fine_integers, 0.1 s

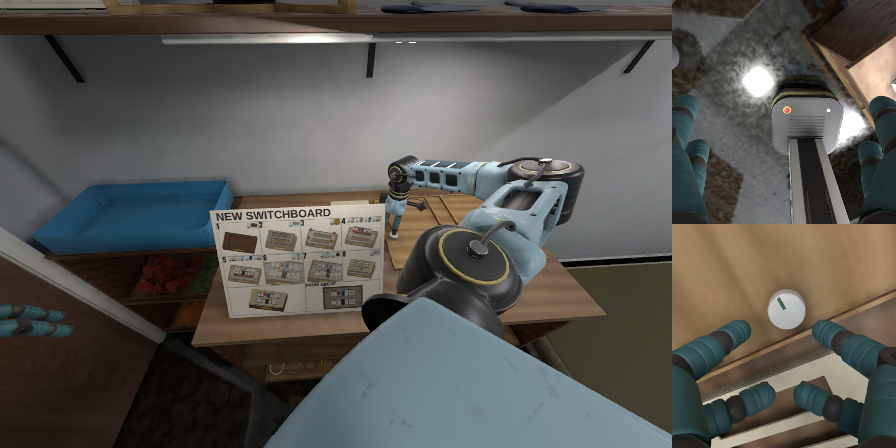R 259 -617 61, 0 -1 -100, -24 97 0, 41, tips 19 -30 131, 19 27 130, -19 14 109, -19 -14 109. L 522 142 271, 0 0 -100, 0 -100 0, 112, tips 19 66 131, 19 -66 131, -19 -66 131, -19 66 131. Base. Head -54 46. Camera 100 -68 624, 40 -57 -72, -81 -58 0
25895,-61656,6110,3804,-31145,72,4065,1856,-2990,13093,1857,2695,12985,-1857,1386,10927,-1857,-1358,10906,52225,14165,27133,-31400,-3,30,11170,1857,6610,13104,1857,-6610,13103,-1857,-6610,13103,-1857,6613,13101,0,0,0,-9490,7994

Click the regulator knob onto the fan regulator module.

25884,-61621,5911,3804,-31148,73,4327,1857,-3030,13150,1857,2958,13114,-1857,1410,10943,-1857,-1382,10921,52245,14157,27124,-31396,-4,25,11170,1857,6610,13104,1857,-6610,13103,-1857,-6610,13103,-1857,6613,13101,9,4,4,-9463,7989
